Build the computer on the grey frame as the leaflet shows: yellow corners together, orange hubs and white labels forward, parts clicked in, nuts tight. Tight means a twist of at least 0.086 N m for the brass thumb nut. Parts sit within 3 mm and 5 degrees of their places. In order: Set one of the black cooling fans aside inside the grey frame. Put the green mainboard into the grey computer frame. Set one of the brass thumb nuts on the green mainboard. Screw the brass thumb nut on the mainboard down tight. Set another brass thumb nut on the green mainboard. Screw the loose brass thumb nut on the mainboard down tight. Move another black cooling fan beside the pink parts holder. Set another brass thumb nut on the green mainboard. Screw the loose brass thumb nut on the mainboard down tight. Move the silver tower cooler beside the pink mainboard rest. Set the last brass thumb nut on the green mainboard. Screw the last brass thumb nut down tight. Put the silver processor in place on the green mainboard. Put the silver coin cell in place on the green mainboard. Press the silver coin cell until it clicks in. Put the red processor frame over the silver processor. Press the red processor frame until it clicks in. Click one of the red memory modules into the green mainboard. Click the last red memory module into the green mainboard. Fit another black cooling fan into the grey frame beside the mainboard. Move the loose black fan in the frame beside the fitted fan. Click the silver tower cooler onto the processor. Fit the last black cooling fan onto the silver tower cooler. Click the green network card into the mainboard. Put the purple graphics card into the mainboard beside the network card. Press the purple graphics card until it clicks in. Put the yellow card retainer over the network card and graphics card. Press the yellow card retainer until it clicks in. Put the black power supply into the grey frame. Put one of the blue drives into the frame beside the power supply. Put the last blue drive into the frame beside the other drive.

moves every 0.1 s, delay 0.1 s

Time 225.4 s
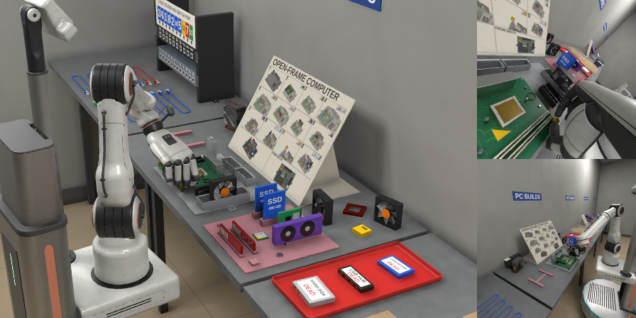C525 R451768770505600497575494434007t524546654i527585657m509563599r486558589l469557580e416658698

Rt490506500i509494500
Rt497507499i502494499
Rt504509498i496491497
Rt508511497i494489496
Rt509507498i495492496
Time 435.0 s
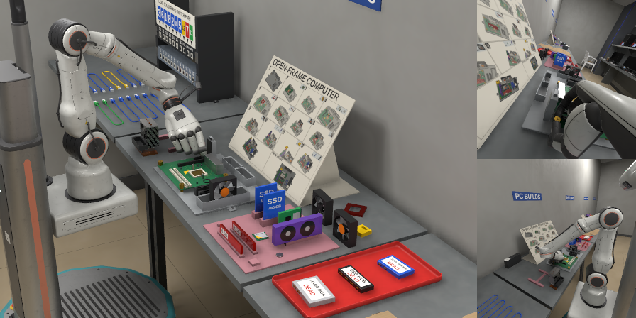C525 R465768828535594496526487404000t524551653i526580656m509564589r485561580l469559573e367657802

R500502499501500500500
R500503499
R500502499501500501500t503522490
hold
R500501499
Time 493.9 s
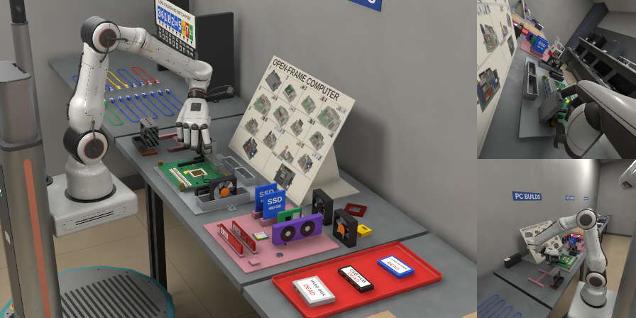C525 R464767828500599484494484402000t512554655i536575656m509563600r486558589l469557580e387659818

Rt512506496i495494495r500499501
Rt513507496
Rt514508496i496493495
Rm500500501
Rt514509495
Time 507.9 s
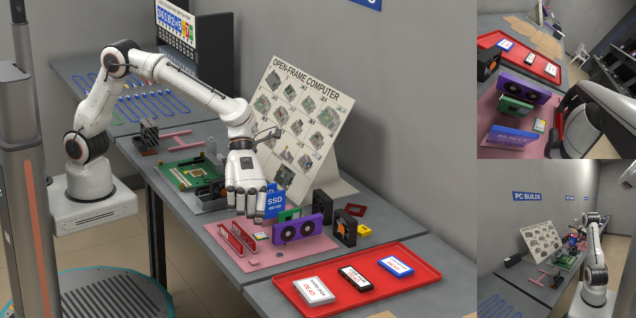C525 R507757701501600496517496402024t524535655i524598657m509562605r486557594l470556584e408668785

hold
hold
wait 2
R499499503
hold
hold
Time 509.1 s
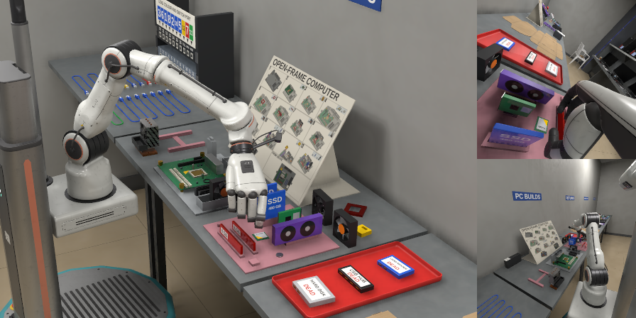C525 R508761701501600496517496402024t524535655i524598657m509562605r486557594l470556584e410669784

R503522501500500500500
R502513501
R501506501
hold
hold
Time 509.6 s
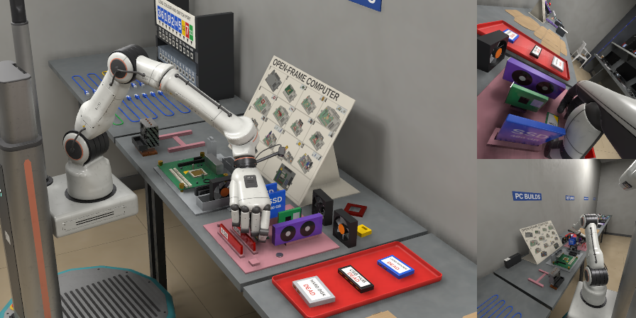C525 R510771701501600496517496402024t524535655i524598657m509562605r486557594l470556584e414672783

hold
hold
hold
R499498500
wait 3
R499500500
R499501500
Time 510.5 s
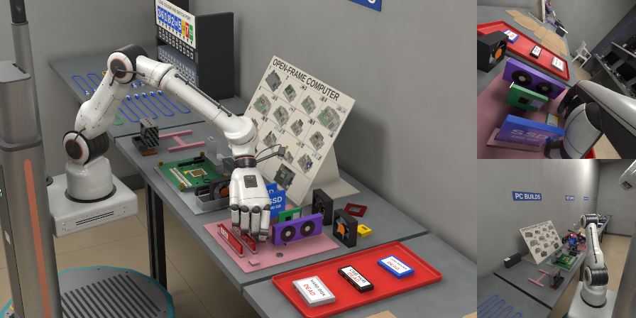C525 R510771701501600496517496402024t524535655i524598657m509562605r486557594l470556584e414672783

R499501501
R500501501
R500501501
R499502501
R499502501
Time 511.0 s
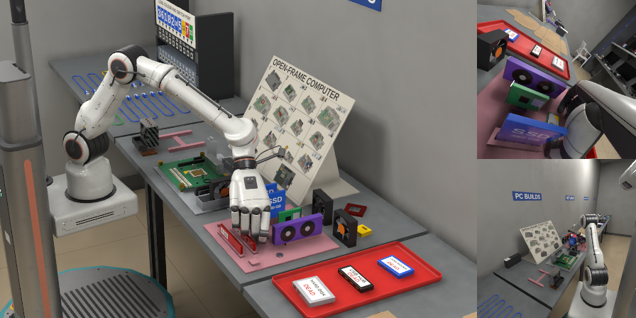C525 R510772701501600496517496402024t524535655i524598657m509562605r486557594l470556584e414672782

R499499501
hold
R499499500
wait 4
R500498501t500506500i500497500
Rt501509500i501495500
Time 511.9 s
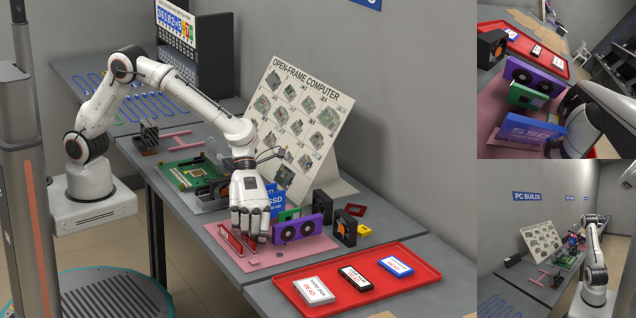C525 R510772701501600496517496402024t524535655i524598657m509562605r486557594l470556584e414672782

Rt501507500i501495500
R499499500t500502500i500495500
Ri500495500
Ri501495500
Rt500502500i501495500
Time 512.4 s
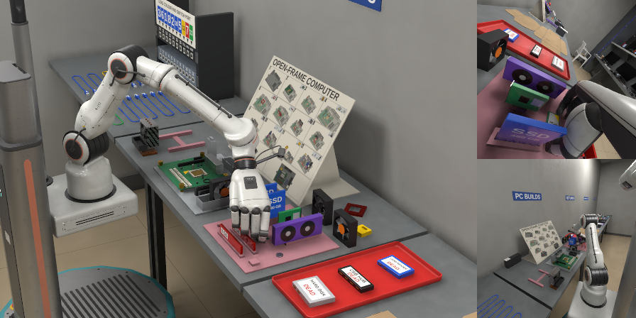C525 R510772701501600496517496402013t524542655i524591657m509562605r486557594l470556584e414672782

Rt500504500i500495500
Rt500499500i500498500
Rt501505497i501494497m500500499r500500498l500500499
Rt501512495i502488494m500500495r500500496l500500496
Rt502517493i503485492r500500496l501501496
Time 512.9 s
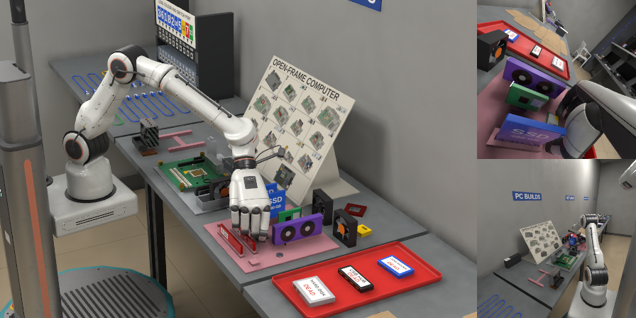C525 R510772701501600496517496402011t524542655i525588657m509562605r486557594l470556584e414672782

Rm500500495r500500496l501501496
Rt502518493i503484492m500500496r500500496l501501497
Rm500500496r500500496l500501497
Rm500500496r500501496l500501497
Rm500500496r500501496l500501497
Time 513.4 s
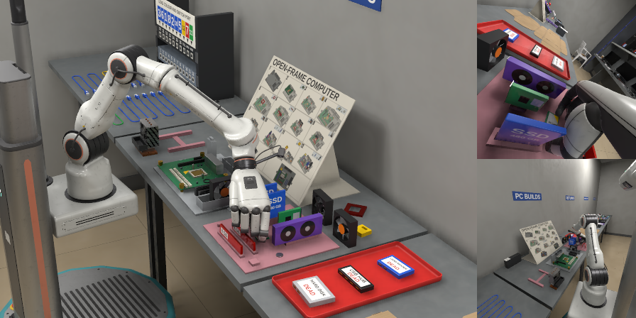C525 R510772701501600497517496402011t525543655i525588657m509562597r486557587l470557578e414672782

Rm500500496r499501496l500501497
Rm500500496r499501496l500501497
hold
R500497501m500502498r500502498
R500494501
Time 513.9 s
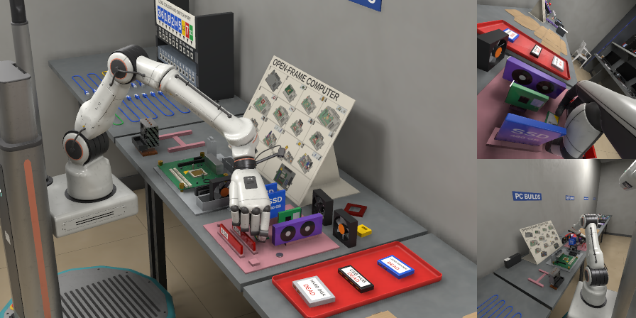C525 R510772701501600497517496402011t525543655i525588657m509562590r486559581l469559573e414672782

R499486501
R496479501500502500500m500500499r499502499
R486469504500511500500
R475465508500521500500
R467469511500529500500
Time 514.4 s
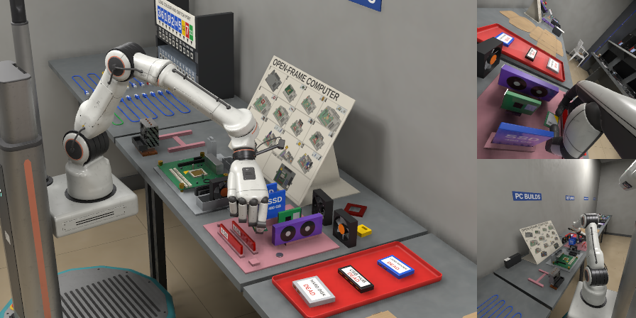C525 R507763702501600496510496401012t525543655i525588657m509564589r485561580l469559573e411670784

R463479512500533501500
R464485511500532502500
R469487509501527502500
R476490507501520502500
R484494505501513502500
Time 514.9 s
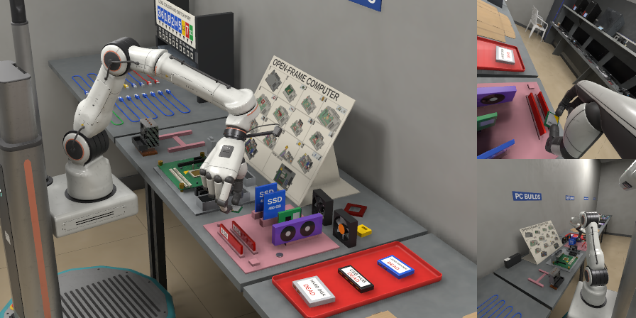C525 R489751707501600496457497410011t525543655i525588657m509564589r485561580l469559573e408667788

R492497503
R497499501500502501500
hold
hold
hold
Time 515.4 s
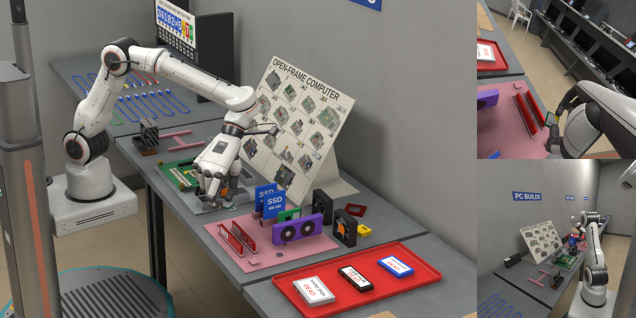C525 R485750708499600496446496416011t525543655i525588657m509564589r485561580l469559573e408668787

hold
R499500501
hold
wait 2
B499496500
B496485500
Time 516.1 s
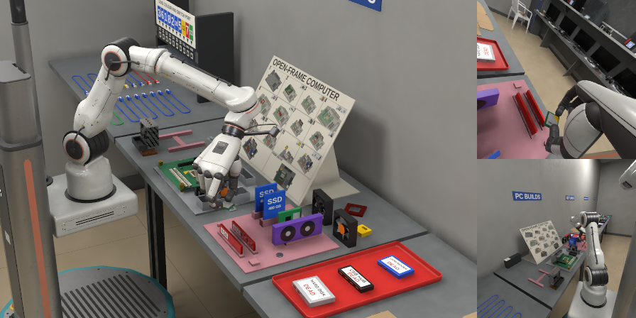C525 R485750708499600496446496416011t525543655i525588657m509564589r485561580l469559573e409668787

B493474500
B492471500
B494481500
hold
R498498503500500500500
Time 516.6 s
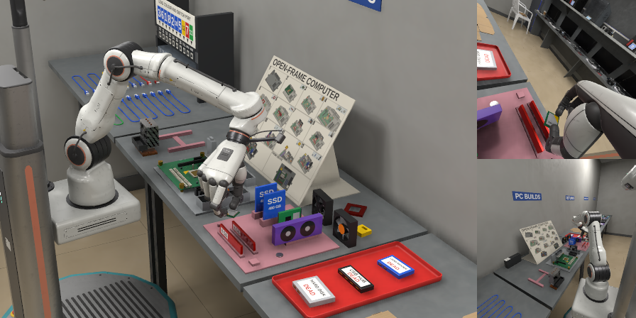C525 R489750697499600497446496416011t525543655i525588657m509564589r485561580l469559573e412668776

hold
R500500500
hold
hold
hold
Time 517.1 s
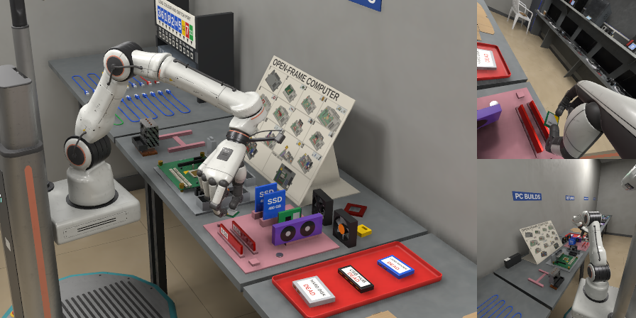C525 R488750698499600497446496416011t525543655i525587657m509564589r485561580l469559573e412668777

R499488501
R500477502500501500500
R502465507500505500500
R505463514500511500500
R511482525500520500500
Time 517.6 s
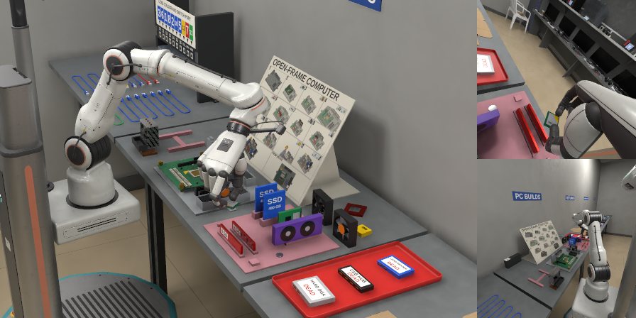C525 R488741699499600497443497418011t525543655i525588657m509564589r485561580l469559573e412668777

R516510534500528500500
R518529537500531501500
R517536536501531501500
R514542531501526501500
R510546525501521500500
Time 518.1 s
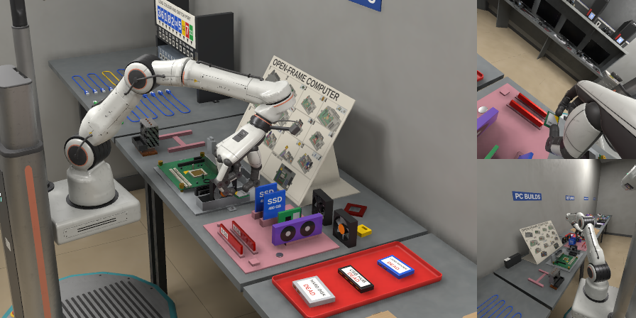C525 R496746715498600497411497455011t525543655i525587657m509564589r485561580l469559573e428679775

R505543515501513500500
R501536506502505500500
R499527502
R499516501
R499507501500500499500
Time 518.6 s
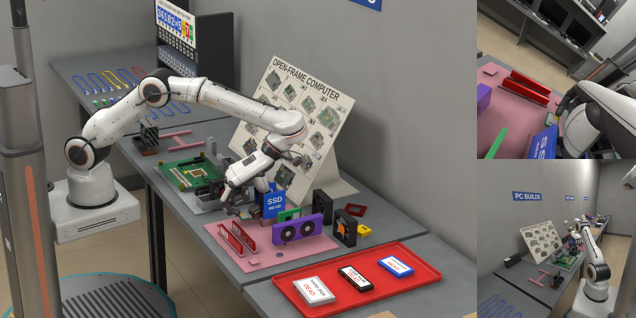C525 R499767723497600498403496474011t525543655i525587657m509564589r485561580l469559573e437687773

Rt501518492i503484493
hold
hold
R499501501
R499502501500498500500
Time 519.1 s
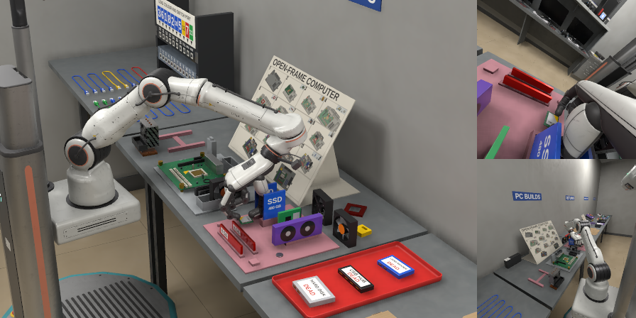C525 R499769723498600499403497474011t525543655i526588658m509564589r485561580l469559573e437687773

R498504501500497500500
R498505502500497501500
R499499501500500500500
R499498502500500500500
R499498502
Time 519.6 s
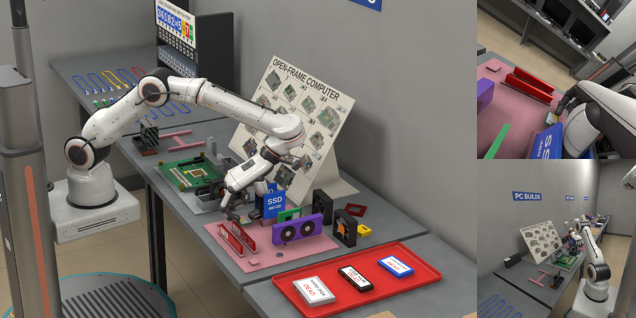C525 R499769722498600499404498473011t526544655i526588658m509564589r485561580l469559573e436686773

Ri502483490
hold
hold
R497499499499496501500
R495499497499493501500
